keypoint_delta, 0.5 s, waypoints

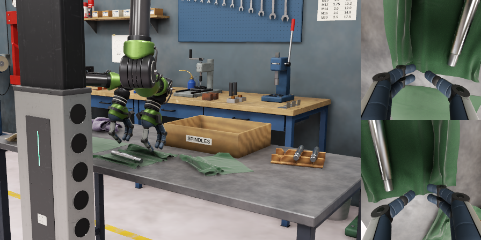R -96 401 1697, 11 99 12, 66 -16 73, 23, tips 0 -20 145, 12 20 146, -12 20 146. L -239 401 1832, 11 99 12, -66 17 -73, 17, tips 0 16 143, 12 -18 145, -12 -18 145. Base. Camera 458, 0 17 99, 100 0 0

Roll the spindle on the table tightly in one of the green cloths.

R442505432491498489486505483t500501501i500497500m500498500 L442505430483499483490504490t500503502i500500502m500500502 B500500500
